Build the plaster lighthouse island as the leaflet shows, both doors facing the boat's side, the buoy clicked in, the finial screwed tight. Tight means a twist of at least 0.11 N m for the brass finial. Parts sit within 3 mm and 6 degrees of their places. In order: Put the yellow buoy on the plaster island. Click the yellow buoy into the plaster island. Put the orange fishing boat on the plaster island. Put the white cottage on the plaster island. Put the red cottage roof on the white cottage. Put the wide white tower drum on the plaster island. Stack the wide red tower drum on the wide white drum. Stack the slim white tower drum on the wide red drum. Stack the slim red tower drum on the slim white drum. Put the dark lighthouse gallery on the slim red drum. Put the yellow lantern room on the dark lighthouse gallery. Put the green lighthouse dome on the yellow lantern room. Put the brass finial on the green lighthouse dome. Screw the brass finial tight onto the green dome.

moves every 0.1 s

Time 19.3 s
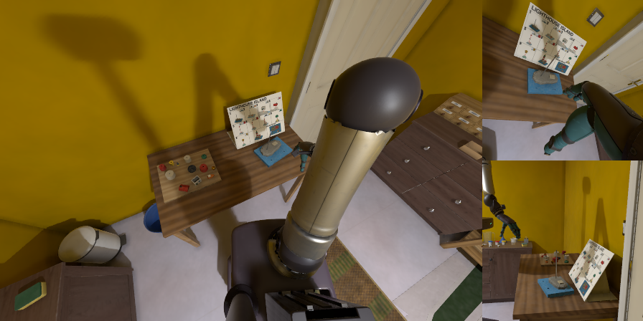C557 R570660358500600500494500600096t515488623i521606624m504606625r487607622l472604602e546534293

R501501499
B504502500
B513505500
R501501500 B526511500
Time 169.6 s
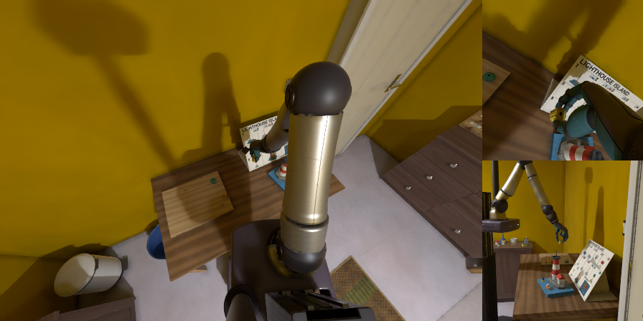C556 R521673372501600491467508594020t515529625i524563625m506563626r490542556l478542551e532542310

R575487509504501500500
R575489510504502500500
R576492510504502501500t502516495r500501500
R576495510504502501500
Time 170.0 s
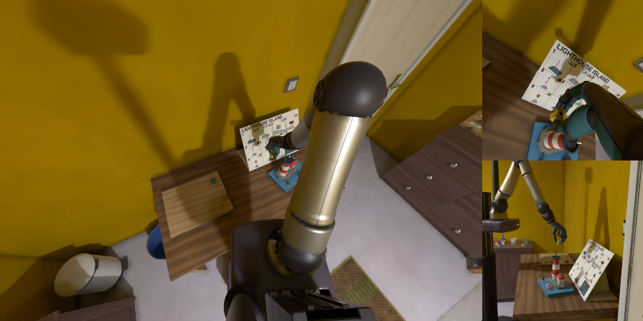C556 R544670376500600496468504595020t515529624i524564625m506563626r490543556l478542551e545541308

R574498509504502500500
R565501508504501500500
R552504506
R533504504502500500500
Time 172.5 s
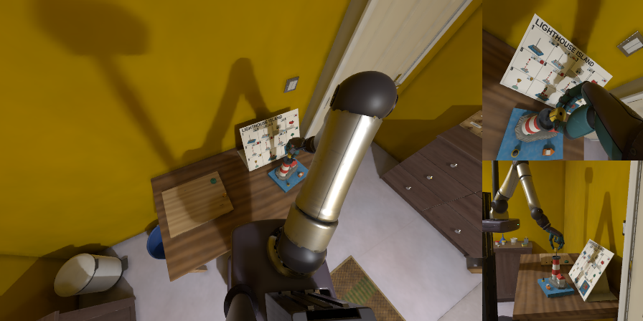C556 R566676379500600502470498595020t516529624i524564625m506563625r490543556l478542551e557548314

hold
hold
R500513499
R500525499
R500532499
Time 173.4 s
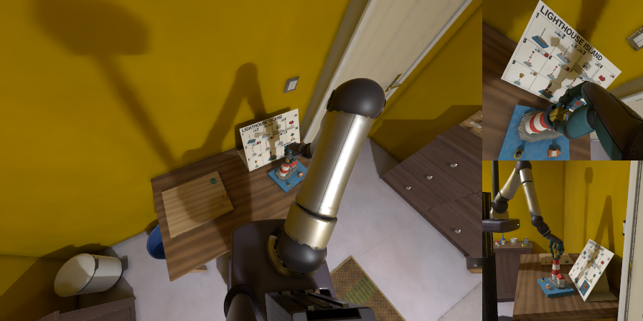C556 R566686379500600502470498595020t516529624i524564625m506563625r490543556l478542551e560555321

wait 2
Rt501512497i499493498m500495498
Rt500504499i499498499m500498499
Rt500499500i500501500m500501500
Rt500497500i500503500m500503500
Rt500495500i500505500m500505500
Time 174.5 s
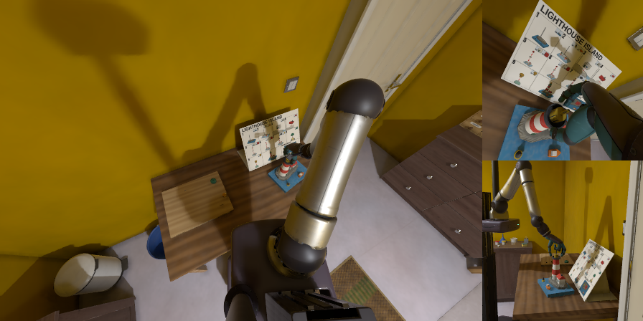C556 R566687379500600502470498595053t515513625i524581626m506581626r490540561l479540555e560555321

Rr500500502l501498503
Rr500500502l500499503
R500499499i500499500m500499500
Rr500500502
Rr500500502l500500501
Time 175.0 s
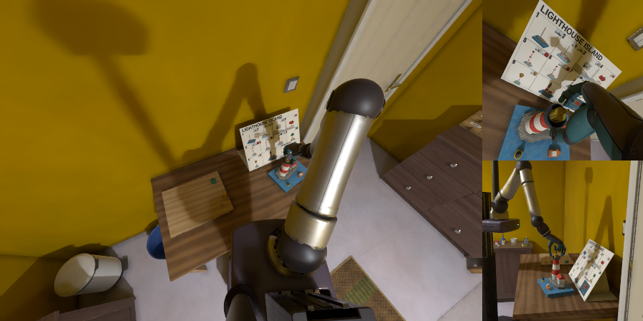C556 R566686379500600502470498595053t515513625i524580626m506580626r490540564l478539559e560555321

R499498499r500500502
R491491498
R480484497500499500500
R461483495500497500500
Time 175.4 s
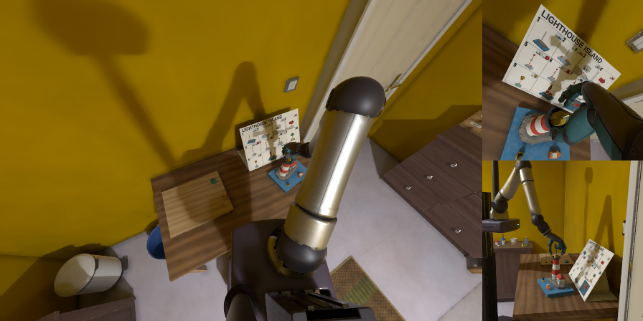C556 R564685379500600502469498595052t515513625i524580626m506580626r490540566l478539559e558553320

R444488493500496499500
R431495493500495499500
R426502492500495499500
R424508491500495500500
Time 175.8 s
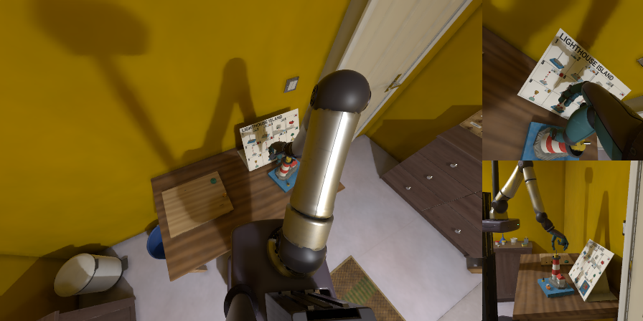C556 R542682377501600502464498593052t515513625i524580626m506580626r490540566l478539559e548550319

R425513491500495500500
R426517491501494500500
R427521492501494499500
R428524492501494499500e436520511
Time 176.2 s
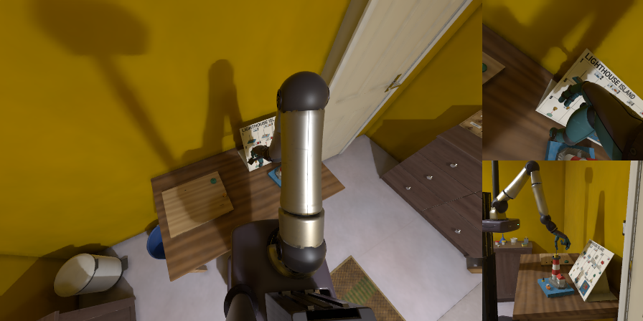C556 R519688374501600502459498591052t515513625i524580626m506580626r490540566l478539559e532552322

R429527492500495500500e436524510
R430530491500495500500
R432532491500495500500
R433534491500495500500
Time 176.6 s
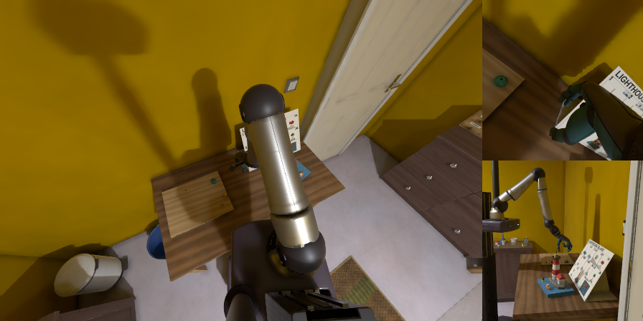C556 R497698372501600502454499589052t515513625i524580626m506580626r490540566l478539559e512560325

R433536490499495501500
R434537490499495501500
R434538490499495501500
R435538489500495501500
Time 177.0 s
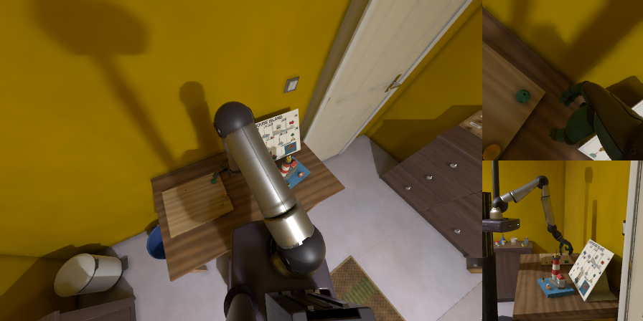C556 R476710369500600501449500586052t515513625i524580626m506580626r490540566l478539559e496571325

R437537489500496500500
R445533490500496500500
R455527492
R472518495500498501500
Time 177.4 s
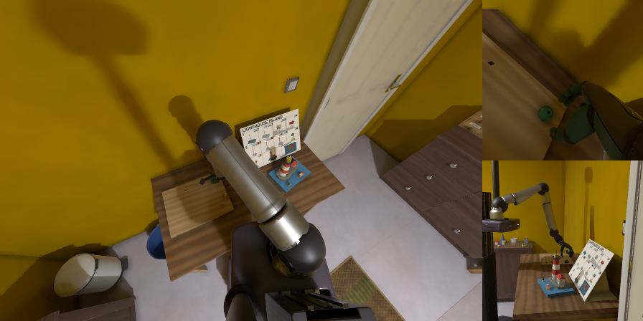C556 R459720366501600500446500584052t515513625i524580626m506580626r490540566l478539559e483583321

R486509497
hold
R499500499
hold
hold
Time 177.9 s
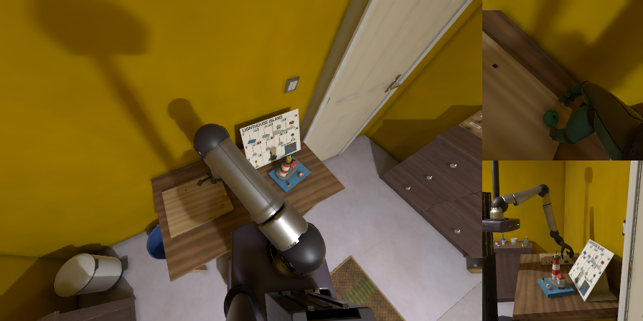C556 R456722366500600500445500584052t515513625i524580626m506580626r490540566l478539559e481586321

hold
hold
R502499499
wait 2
R502509499
R502518499e494518502
R502525499e492525503
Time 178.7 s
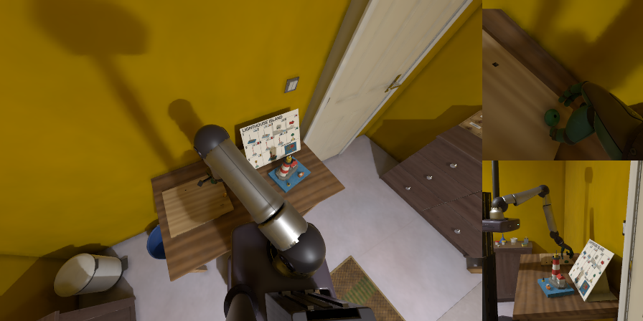C556 R457724366500600500445500584052t515513625i524580626m506580626r490540566l478539559e480588321

R501523500
R501516499
R501508499500500500500
hold
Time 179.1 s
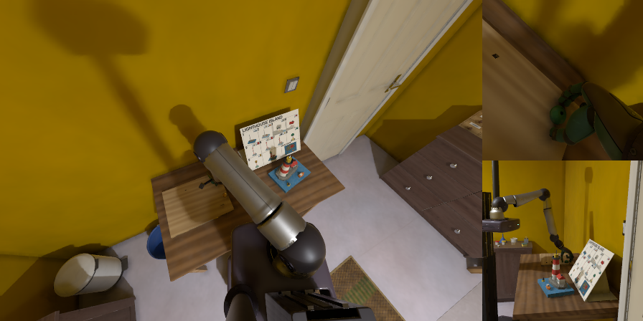C556 R457730366500600500445500584052t515513625i524580626m506580626r490540566l478539559e479594322

hold
hold
Rt500505500i500495500m500495500
hold
Rt500505500i500495500m500495500
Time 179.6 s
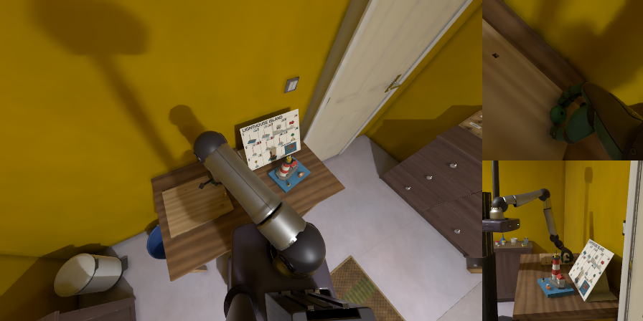C556 R457730366500600500445500584046t515516625i524576626m506577625r490540566l478539559e479594322

Rt500505500i500494500m500495500
Ri500494500m500495500
Rt499505500i500494500m500495500
Rt499505500i500494500m500495500
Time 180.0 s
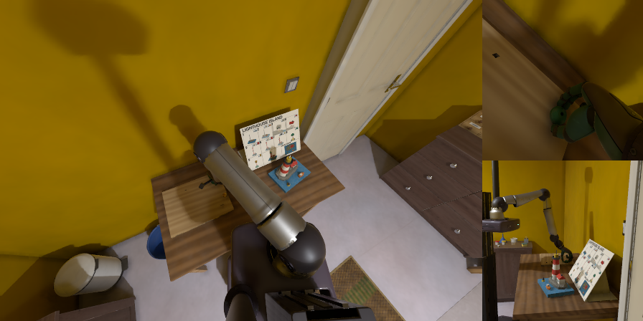C556 R457730366500600500445500584037t516519625i524571626m506572625r490540566l478539559e479594322

Rt500506500i500494500m500495500
Rt500502500i500498500m500499500
Rt500507498i499497499m500498499r500500499
Rt501512497i499496498m500496498r500500497l501501498
Rl501501497
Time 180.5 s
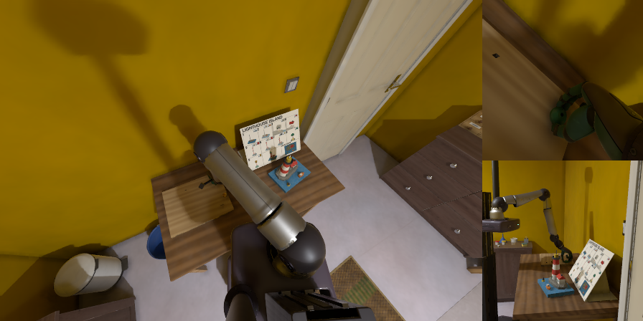C556 R457730366500600500445500584032t515521625i524568626m506569626r490540565l478539559e479594322

R502493500i499494498r500500497
R505482500i499494499r500500497l501500498
R513467500501502500500r500500497l501500498
R526455501501504501500
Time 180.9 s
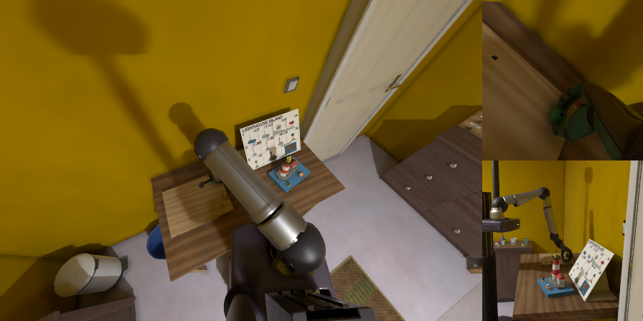C556 R458726366500600500445500584031t515522624i524568625m506569625r490540561l479540555e480590321

R540449501501505501500m500495499r500500497l500500498
R551449503500506501500
R557452503500506501500r500501497l500500498
R561455503500507501500
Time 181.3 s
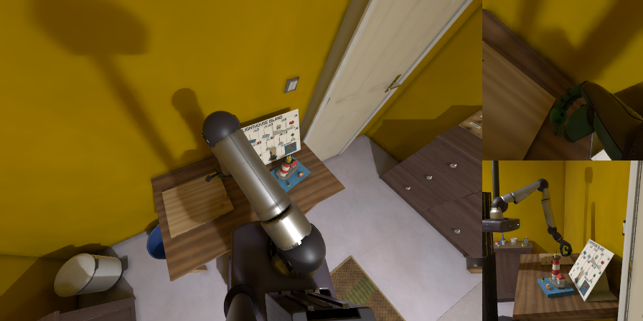C556 R471711367499600501451499587031t515522624i524568626m507569626r490540558l479540553e490574322

R563457503501507501500
R565459503501507501500r499501499l500501499
R565461504500507501500e551464497
R566462505500507501500
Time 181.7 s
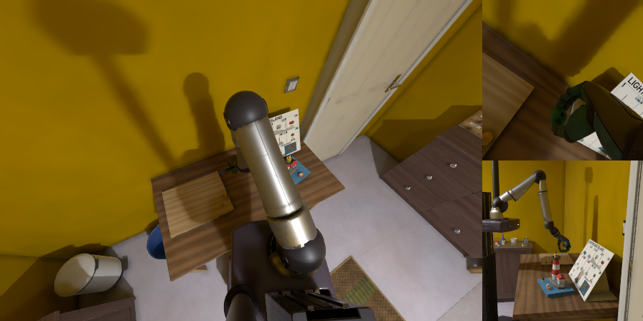C556 R491698369498600502457497590031t515522624i524568626m507569626r490541557l478541552e505562323

R566463506500507501500r500502499l500501499
R567464507500507500500
R568466507500507500500
R569468508500507500500
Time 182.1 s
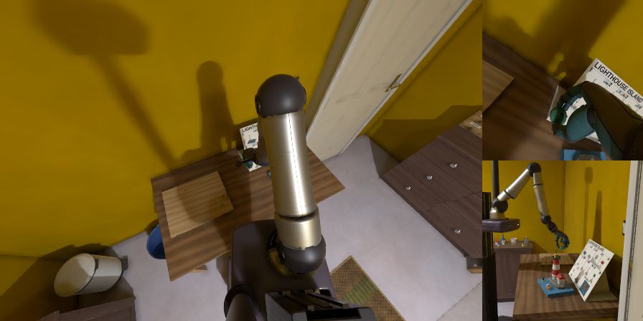C556 R511686371498600502464497593031t515522624i524568626m507569626r490543556l478542551e522552320

R570470508500508500500
R571472508499508500500
R572475508499509499500e551486481
R572478509499509499500e549489481
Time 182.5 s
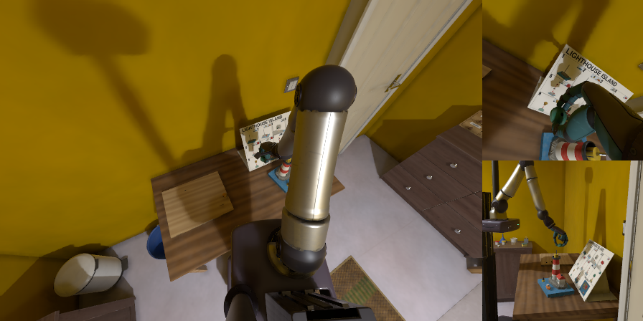C556 R533677375498600502473497596031t515522624i524568626m507569626r490543556l478542551e540545314

R573482509499509499500
R574487509499510498500
R569493507499509498500
R559499506499507499500
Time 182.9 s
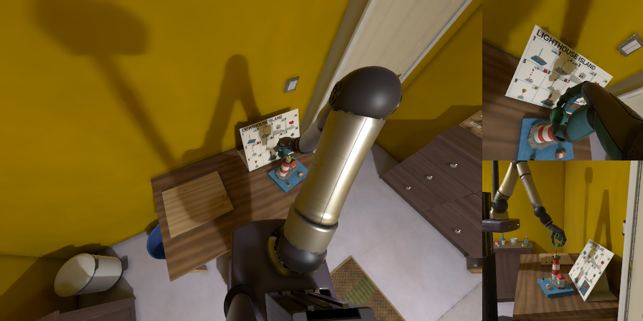C556 R555673378499600501483499598031t515522624i524568626m507569626r490543556l478542551e555544310

R543502504499505499500
R525502502
hold
hold
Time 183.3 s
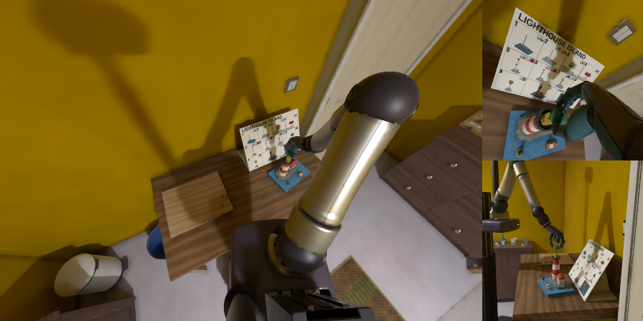C556 R566674379500600500487500599031t515522624i524568626m507569626r490543556l478542551e561546310

hold
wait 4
R499500499
hold
hold
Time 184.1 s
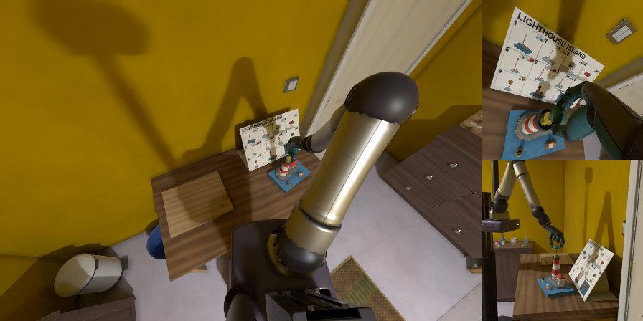C556 R566674379500600500487500599031t515522624i524568626m507569626r490543556l478542551e561546310

hold
hold
R499501499
R499504499501500499500
R499506499
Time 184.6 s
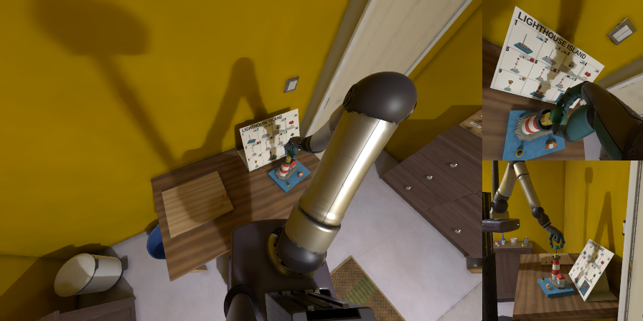C556 R566674379501600500487500599031t515522624i524568626m507569626r490543556l478542551e561546310

R499507499
R500507499
R500507499
R500507499
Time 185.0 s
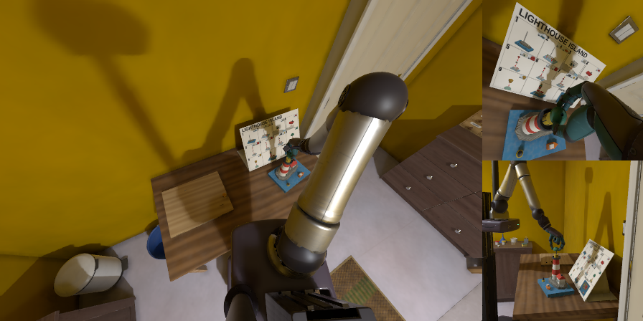C556 R566677379501600501487499599031t515522624i524568626m507569626r490543556l478542551e560547312

R500507499m499494498
R500507499
R500507499
R500507499
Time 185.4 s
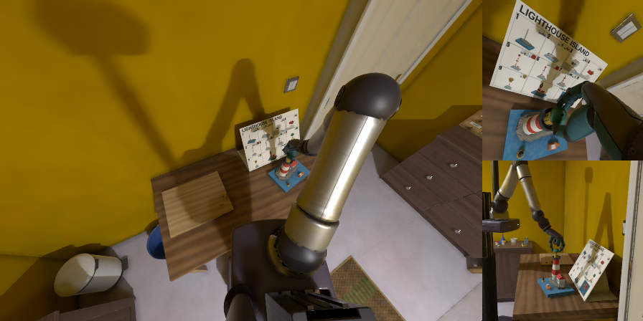C556 R566679379501600501487499599031t515522624i524568626m506568625r490543556l478542551e559549315

R500507499
R500507499
R500508499
R500508499
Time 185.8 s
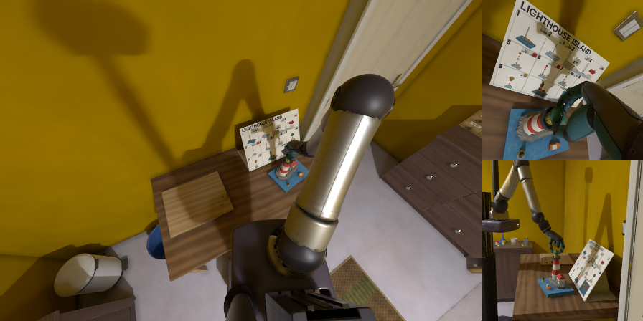C556 R566682379501600501487499599031t515522624i524567626m506568625r490543556l478542551e559550317

R500506499t500510499i500495499m500495498
hold
hold
hold
hold
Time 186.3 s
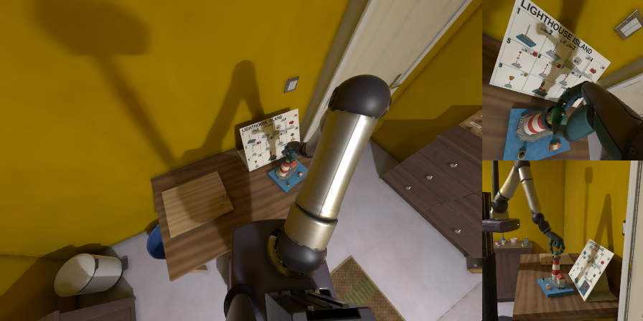C556 R566683379501600501487499599031t515522625i524567625m506568625r490543556l478542551e558551318

hold
R500501498
hold
hold
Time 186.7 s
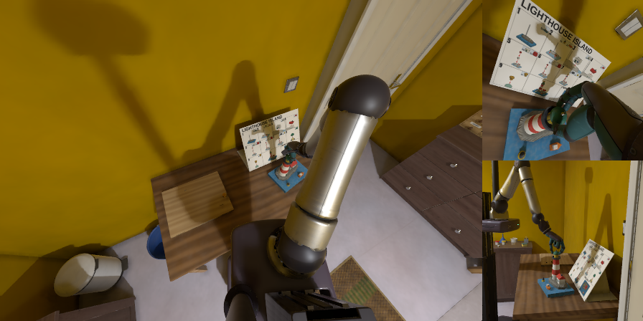C556 R566683379501600501487499599031t515522625i524567626m506568625r490543556l478542551e558552318

hold
Rt500507499i499497499m500497499
Rt500502500i500499500m500499500
Rt500498500i500501500m500501500
Rt500496500i500503500m500503500
Rt500494500i500508500m500506500r500499501l500500501
Rt500494500i500511500m500509500r500498504l500499504
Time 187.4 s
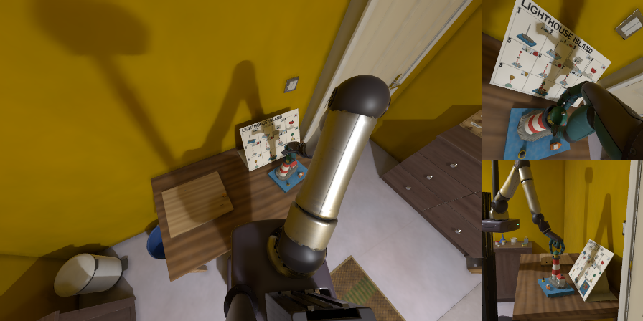C556 R566683379501600501487499599039t515518625i524571626m506572625r490543556l478542551e558552318

Rt500497500i500507500m500506500l500499503
Rr500499506l501498505
Rt500501500i499499500l500500503
Rr500499504l500500503
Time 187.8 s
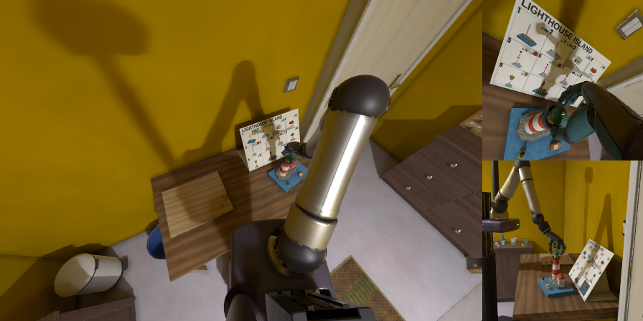C556 R566683379501600501487499599049t514515625i524578626m506578625r490541562l478540556e558552318

Rr500499503l500500502
Rr500500502
R500499499r500500502
Rl501500501
R497498498
R486497495
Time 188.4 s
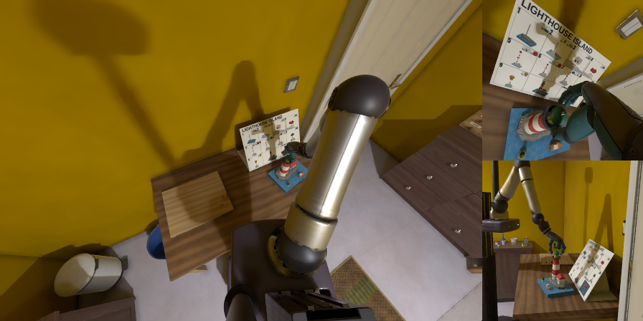C556 R566683379501600501487499599048t515516625i523578626m506578625r490540566l479540559e558552318

R471496490500499499500l500499501
R454497485500498499500
R440499480
R433503477500497499500
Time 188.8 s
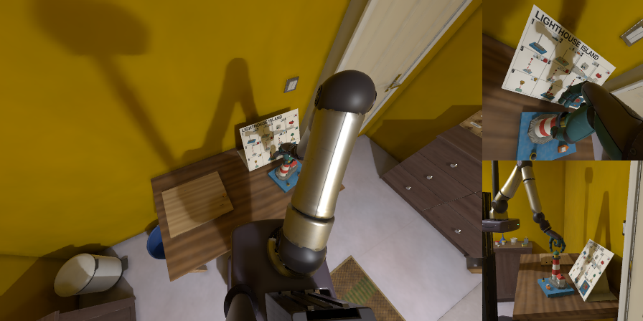C556 R556683376502600501486500599047t515516625i523578626m506578625r490540566l479539560e548549318

R430508475
R431513474500497499500
R432518472
R434523472500498500500
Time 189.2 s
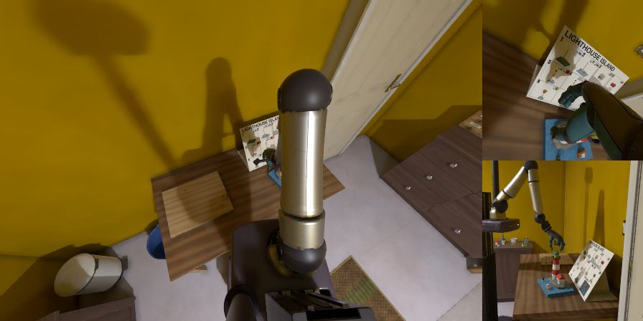C556 R532686368502600501483500598047t515516625i523578626m506578625r490540566l478539560e528550319

R437527471500498500500e431523504
R439531471
R440534471500498500500
R441536471500498501500
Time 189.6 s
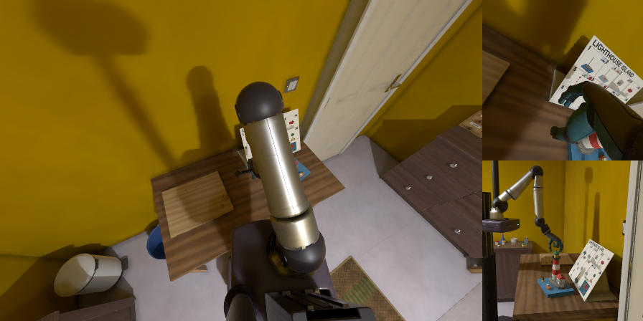C556 R515694360502600501481500598047t515516625i523578626m506578625r490540566l478539560e507558320

R442538471500498501500
R443540471500498501500
R444541471500498501500
R445542471500498501500
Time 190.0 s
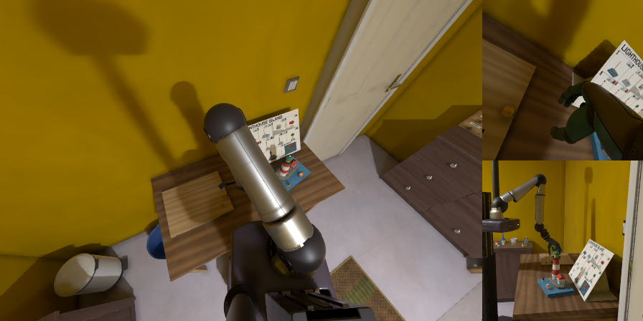C556 R496706351502600500479500598047t515516625i523578626m506578625r490540566l478539560e489570318

R448540472
R454535476500499501500
R464527481500499501500
R478517488
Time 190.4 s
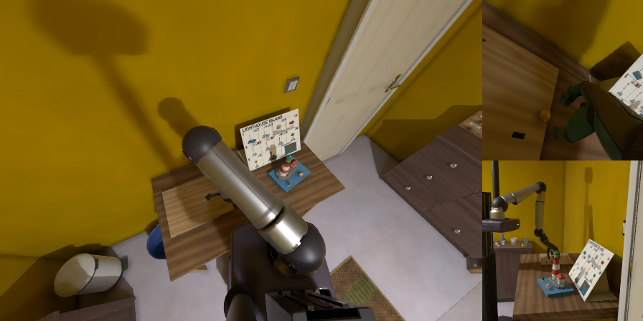C556 R479719343501600500477500597047t515516625i523578626m506578625r490540566l478539560e476581313

hold
hold
hold
hold
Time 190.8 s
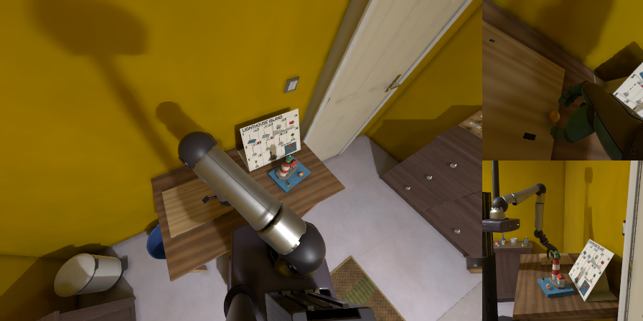C556 R476722341500600500477500597047t515516625i523578626m506578625r490540566l478539560e473583311

hold
hold
R502499500
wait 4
Ri500501500
Rt500496500i499506501m500493497
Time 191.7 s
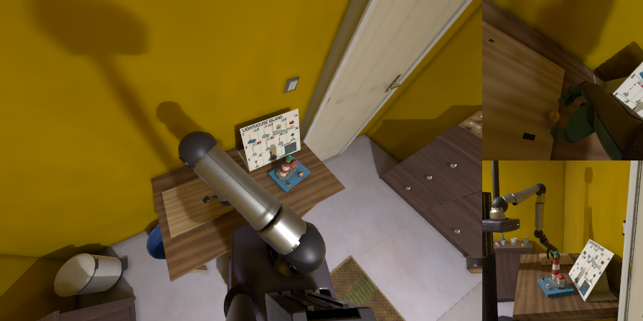C556 R476722341500600500477500597048t515516625i523578626m506578625r490540566l478539560e474583312

Rt500487501i496516501m499478485
Rt501478499i495522499m500468466
Rt501477498i494520497m501475460
Ri495512497m501488470
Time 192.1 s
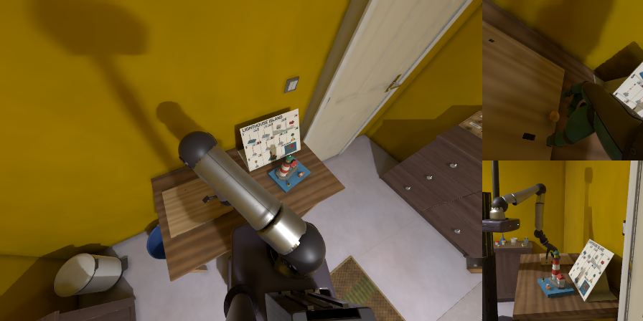C556 R476722341500600500477500597060t515499625i519597626m505549599r490540566l478539560e474583312

Rm501499485
Rm500500492
hold
hold
